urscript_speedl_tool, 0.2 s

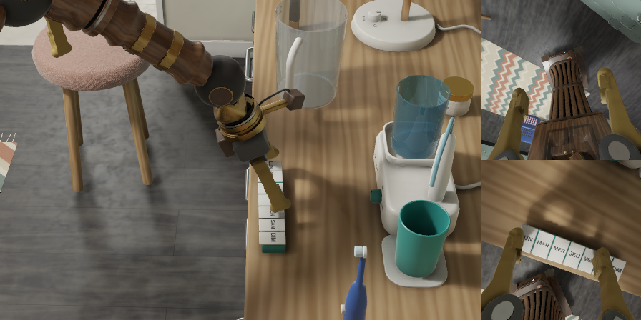R 46 864 892, 38 93 4, 12 0 -99, 100. L -305 670 1008, 0 100 0, 68 0 -73, 100. Camera 907, 0 68 73, 100 1 0

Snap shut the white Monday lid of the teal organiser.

speedl(in_tool([0.007, -0.010, -0.233, 0.00, 0.00, 0.00]), a=5) # right
rq_move(0) # right
speedl(in_tool([0.000, 0.000, 0.000, 0.00, 0.00, 0.00]), a=5) # left
rq_move(0) # left
